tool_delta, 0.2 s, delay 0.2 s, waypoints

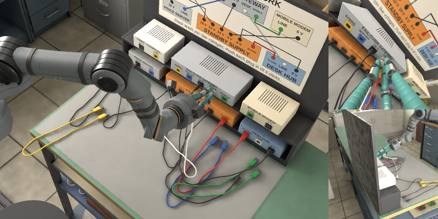R 187 1094 898, 59 36 72, 23 -93 28, 16. Base. Camera 1257, 3 80 60, 100 -4 0

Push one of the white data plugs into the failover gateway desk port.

R500506514500500500484 B500499500
